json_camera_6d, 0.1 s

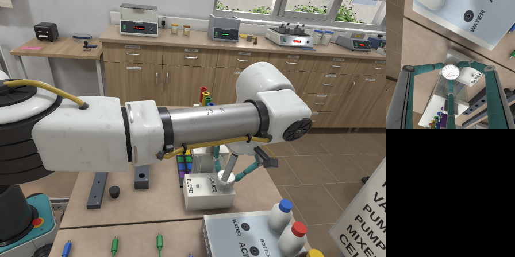R 88 133 603, -12 69 71, -99 -5 -11, 45, tips 0 -27 199, 26 13 199, -25 16 200. Base. Camera 526, 10 -83 -55
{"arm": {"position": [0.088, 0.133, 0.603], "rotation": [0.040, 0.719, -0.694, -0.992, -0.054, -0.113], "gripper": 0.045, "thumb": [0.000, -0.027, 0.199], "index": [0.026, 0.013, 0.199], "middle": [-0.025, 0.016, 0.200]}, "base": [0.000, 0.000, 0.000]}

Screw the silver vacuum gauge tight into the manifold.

{"arm": {"position": [0.088, 0.132, 0.603], "rotation": [0.274, 0.714, -0.644, -0.954, 0.114, -0.279], "gripper": 0.047, "thumb": [0.000, -0.029, 0.199], "index": [0.027, 0.015, 0.199], "middle": [-0.025, 0.016, 0.199]}, "base": [0.000, 0.000, 0.000]}
